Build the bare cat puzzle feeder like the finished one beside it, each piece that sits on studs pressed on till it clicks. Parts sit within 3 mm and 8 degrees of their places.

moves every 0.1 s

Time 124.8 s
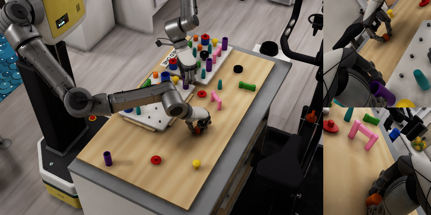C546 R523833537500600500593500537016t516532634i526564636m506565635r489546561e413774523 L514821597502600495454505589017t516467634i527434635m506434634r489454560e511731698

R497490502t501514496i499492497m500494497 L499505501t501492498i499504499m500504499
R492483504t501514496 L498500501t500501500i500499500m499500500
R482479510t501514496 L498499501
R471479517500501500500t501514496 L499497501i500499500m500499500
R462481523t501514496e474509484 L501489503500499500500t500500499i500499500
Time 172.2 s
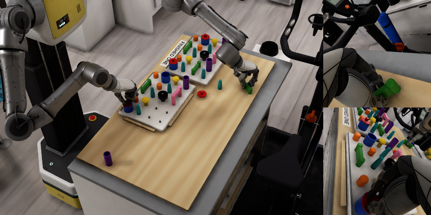C546 R450819567500600501590500543005t517538634i526559636m507560636r489547560e356789510 L582832597500600500406500465008t516465634i525441635m507442635r489455562e504746649

Rt498510497 Lt501486496m499507497
Rt498510497 Lt500486496r500499499
Rt497510497 Lt500486496r500499499
Rt498508498i498495498m500497499 L498497502t500486496
R499499501t499503499i499498499m500499499 L497488501t500486496m499508496
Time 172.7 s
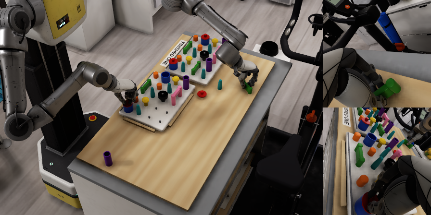C546 R450819567500600501590500543005t516538635i526560636m507560636r489547560e356789510 L582831597500600500406500465008t516465634i525441635m507442635r489454560e504746649

R499498501t500499500i500501500m500501500 L495477500t500486496
L488466497500502500500t500486496e509485521
Ri500501500m500501500 L478460493500505500500t500486496
Rt500499500i500501500m500501500 L467460489500508500500t500486496
Rt500497500i500503500m500503500 L458465485500510500500t500486496
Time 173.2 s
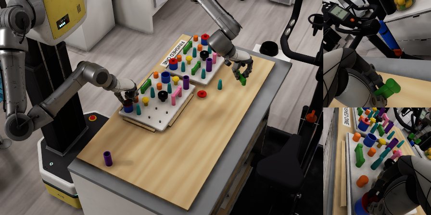C546 R450818567500600501590500543009t516536635i526562636m507562636r489547560e356789510 L571814593501600500404501473008t516465634i525441635m507442635r489454560e510737661

Rt499494500i500508500m500508500r500499503 L452474482500511500500t500486496
R500499500t499492500i500510500m500510500r500498506 L449480480500513500500t500486496
R500493496t499491500i499511500m500511500r500497507 L447486480501514501500t500486496
R500487491499501500500t498490500i499510500m500510500r500498507 L446490480501515501500t500486496
R499486479499502500500t498489500i500510500m500510500 L445494479500516500500t500486496
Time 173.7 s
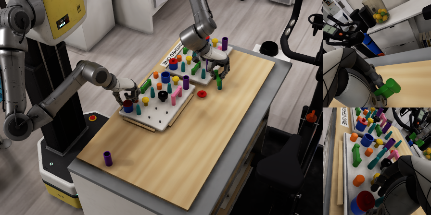C546 R451815564500600500591500542037t514524635i525577636m507577636r489544569e356787508 L545806584503600499400503497008t516465634i525441635m507442635r489454560e512730667

R499490466500502500500i500509500m500509500r500500503 L445496479500516500500t499486496
R498494456500503499500 L444498479500516500500t499486496
R497497450500504500500t500499499 L444499479500517500500t499486496
R495499448500505500500 L445501479500516500500t499486496
R493499448500505500500 L446502480500516500500t499486496e497507484
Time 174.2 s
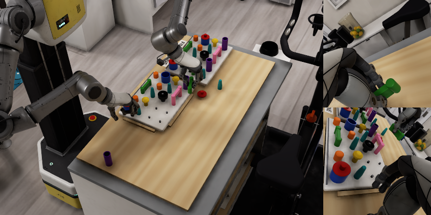C546 R448813539500600501593500536050t513518634i526584636m507584636r489544571e345775499 L516805573504600498404504526008t516465634i525441635m507442635r489454560e511729663

R490499449499505500500 L446503480500516500500t499486496
R488499449499505500500 L447505481500515500500t499486496
R486500451500504500500 L447508480499514500500t499486496i499506498
R484500451500504500500 L448511481499513500500t499486496
R482501454499504500500 L453517483500511500500t499487496
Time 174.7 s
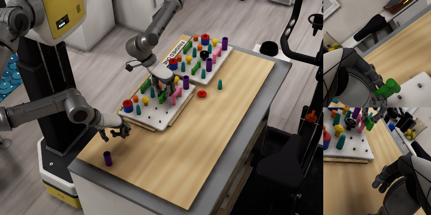C546 R440813512500600501596500529050t513518634i526584636m507584636r489544571e331760494 L488810563504600497414505550008t516465634i525441635m507442635r489454560e508733651

R482502459499504500500 L459521486500509500500t499487496
R485504468499503500500 L472523491500506500500t499487496
R489505479500502500500 L486522496499504500500t499486496
R494503490 L495514500t499486496
R497500498499501500500 Lt498487496
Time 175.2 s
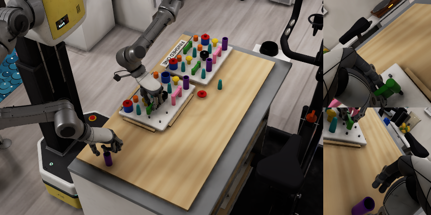C546 R434816500500600501597500525050t513518634i526584636m507584636r489544571e323752493 L477820560504600496418505557008t516465634i525441635m507442635r489454560e503741643

R499499501 Lt498487496
Lt498487496
L499499501t498486496m499507497
Lt498486496
R500499502 L500500501t498487496
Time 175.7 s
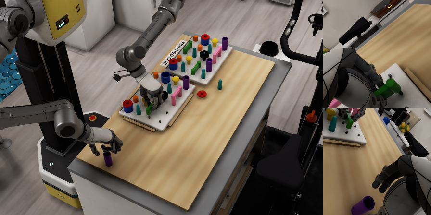C546 R434816500500600500597500525050t513518634i526584636m507584636r489544571e323752493 L477820560504600496418505557008t516465634i525441635m507442636r489454560e503741643

R500498503 L501500502t498487496
Lt498487496
Lt498487496
Lt498487496
Lt498487496
R500503501t500503501i500496500m500496500 L500501501t498487496
R500511502t501505501i500494500m500494500 L500505500t498487496
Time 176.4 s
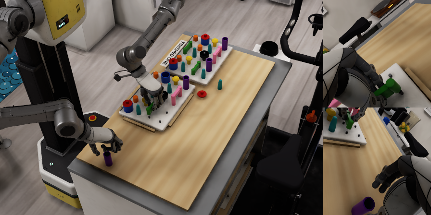C546 R434816500500600500597500525050t513518634i526584636m507584636r489544571e323752494 L478820560504600496418505557008t516465634i525441635m507442636r489454560e503741643

R500517502t501505500i500494499m500494499 L499508500500499500500t497487496
R500518502t501505500i500494500m500494500 L499508501t497487496
R499515502t501505500i500494500m500494500 L500507502t497487496e498508501
R499509501m500495500 L500506502t497487496e498509502
R499504502t501504500i500494500m500494500 L500505501t497487496e498506500
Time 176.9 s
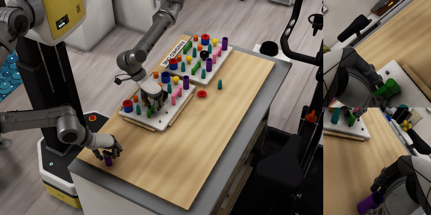C546 R434824500500600500597500525032t514526634i526574636m507574636r489544571e324758495 L478825560504600497417505556008t516465634i525441635m507442636r489454560e502745643

Rt501505500i500494500m500494500 L500505501t497487496
Rt501505500i500494500m500495500 L499504501t497487496
Rt501505500i500494500m500494500 Lt497487496
Rt500503499i500498499m500498499 Lt497487496
Rt501509497i499496498m500497498r500500499 Lt497487496
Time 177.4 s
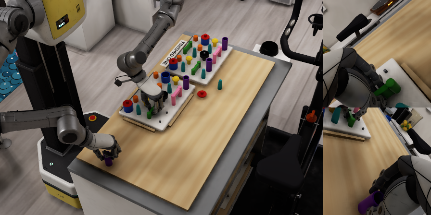C546 R434825500500600500597500525022t515529635i526567636m507567636r489544571e324758495 L478827560504600496418505556008t516465634i525441635m507442636r489454560e502746643

Rt501515496i499495498m500495497r500500497 Lt497487496
Rt501515496i499493498m500494497 Lt496487496
Rt501514496i499492498m500493497r500500497 Lt496487496
Rt501514496r500500497 Lt496487496
Rt501514497r500500497 Lt496487496
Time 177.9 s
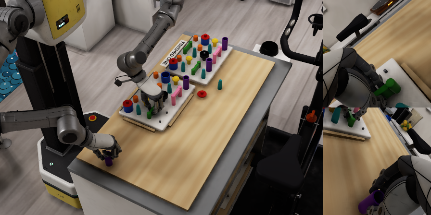C546 R434825500500600500597500525020t515531634i526567636m507567635r489544567e324758495 L478827560504600496418505556008t516465634i525441635m507442636r489454560e502746643

Rt501514497r500500497 L500500502t498478492i498510496m499511494r500500501
Rt501514497r500501497 L500502502t500465484i497517492m499517490
Rt501514496r500501497 L500505502t501461481i496519491m499519488
Rt501514496r500501497 L500508502t501461481m499520488
Rt501514496 L500511503t501461481i494518492m500519489
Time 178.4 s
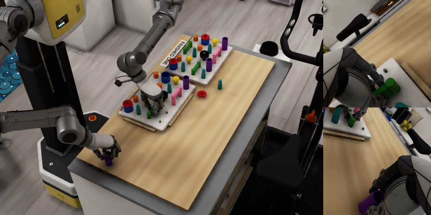C546 R434825500500600500597500525020t515531634i526567636m507567635r489545562e324758495 L478827560504600496417505556006t516464634i527442635m506443635r489454561e502746643

Rt501514496r499501498 L500514503t505460480i494519491r500500499
Rt501514496r499502499 L500515503t505460480
Rt501514496 Lt505461480
Rt501514496 Lt505461480
Rt501514496 Lt505462481i500521491
Rt501514496 Lt505462481
